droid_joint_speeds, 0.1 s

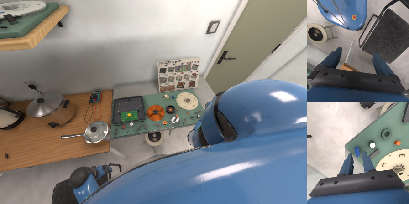R joints 66 13 98 0 -111 -22, 252 -607 878, 0 0 -100, 70 72 0, 30. L joints 13 -34 137 0 -103 -2, 221 248 861, 0 0 -100, -20 98 0, 94. Torso joints 705. Base. Camera 94 -32 1620, 51 -26 -82, -45 -89 0

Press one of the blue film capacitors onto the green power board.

[-0.01, -0.05, -0.18, 0.00, 0.23, 0.00, 0.68, 0.01, 0.00, 0.00, 0.00, 0.00, -0.01, 0.00, 0.000, 0.000, 0.000, 0.00]
